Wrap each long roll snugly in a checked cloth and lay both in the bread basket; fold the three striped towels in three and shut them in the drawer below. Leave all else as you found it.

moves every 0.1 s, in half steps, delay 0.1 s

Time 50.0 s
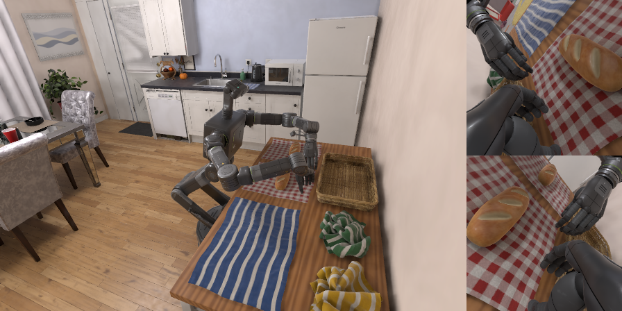C528 R574686509516598493539500592052t515514624i521580625m504580625r488581622l473583609e485654490 L593685554516598493538500592052t515486624i521420625m504419625r488419622l472417609e583652653

hold
R502504504 L501506502
R503510503 L502512504
R503518503 L503518503501500502500
R504522505501498502500 L503520503
R504524505 L503524501
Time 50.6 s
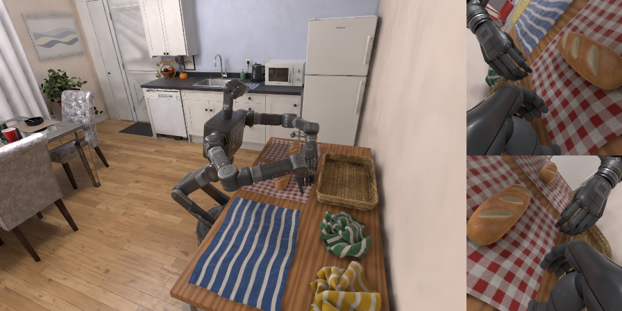C528 R575688509516598493539500592052t515514624i521580625m504580625r488581622l473583609e486655491 L594688554515599494538500592052t515486624i521420625m504419625r488419622l472417609e583654653

R504522505 L503524501
R504520505 L503522503
R504520505 L503518503500500500500
R502516504 L503516503
R501510502501502502500 L501512502501500502500
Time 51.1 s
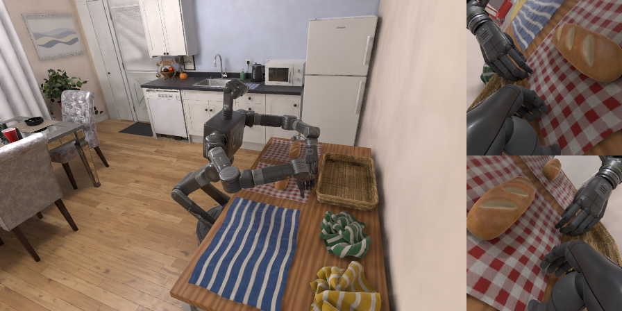C528 R576695509515599494538500592052t515514624i521580625m504580625r488581622l473583609e487658491 L595694554515599494538500592052t515486624i521420625m504419625r488419622l472417609e582658653

R499504503
hold
hold
hold
R501502502 L501502502
R501506502501500502500 L501506502501500502500
